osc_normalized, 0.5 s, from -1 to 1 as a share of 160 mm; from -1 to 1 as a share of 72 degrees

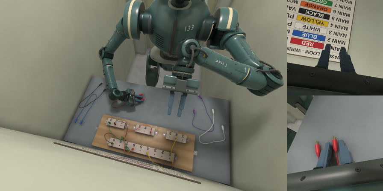R 308 -147 15, -29 69 -67, 92 39 1, 19. L 510 57 451, 82 0 -57, 0 100 1, 22. Base. Camera 676 19 906, -41 -16 -90, -24 97 -6

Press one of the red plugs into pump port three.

[-0.001, 0.001, -0.004, -0.005, 0.002, 0.000, 1.00, 0.000, 0.000, 0.000, 0.000, 0.000, 0.000, 0.59, 0.000, 0.000, 0.000]
